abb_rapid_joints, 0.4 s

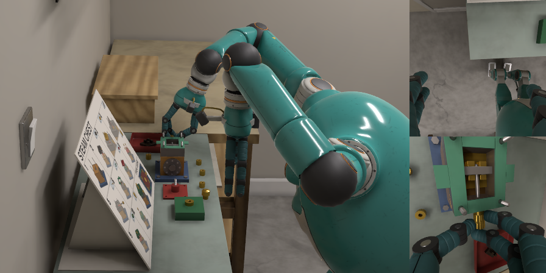R joints 133 90 -87 131 90 -76 65, 479 -217 87, 38 4 -92, 92 10 38, 0, tips 0 -10 144, 12 15 146, -12 -2 141. L joints 142 106 -67 125 -49 113 -30, 315 309 220, 0 -1 -100, 0 -100 1, 126, tips 0 75 145, 12 -74 147, -12 -74 147. Torso joints 353. Camera 350 1574 792, 2 -93 -36, -100 -4 4
T_ROB_R: MoveAbsJ [133.1,90.0,-87.1,131.1,90.0,-75.7,65.4], vmax, fine, tool0;
T_ROB_R: g_MoveTo 0.0;
T_ROB_R: Set_thumb [0.0,-10.5,144.4];
T_ROB_R: Set_index [11.5,14.7,146.3];
T_ROB_R: Set_middle [-11.5,-1.9,141.2];
T_ROB_L: MoveAbsJ [142.4,106.1,-67.3,125.2,-48.5,113.2,-29.8], vmax, fine, tool0;
T_ROB_L: g_MoveTo 126.1;
T_ROB_L: Set_thumb [0.0,75.1,145.4];
T_ROB_L: Set_index [11.5,-74.0,146.6];
T_ROB_L: Set_middle [-11.5,-74.0,146.6];
Set_torso [353.3];

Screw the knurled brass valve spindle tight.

T_ROB_R: MoveAbsJ [134.5,82.2,-89.0,115.6,105.6,-84.6,55.3], vmax, fine, tool0;
T_ROB_R: Set_thumb [0.0,18.0,127.1];
T_ROB_R: Set_index [11.5,-14.2,132.3];
T_ROB_R: Set_middle [-11.5,-13.0,134.9];
T_ROB_L: MoveAbsJ [142.4,106.1,-67.4,125.1,-48.6,113.2,-29.9], vmax, fine, tool0;
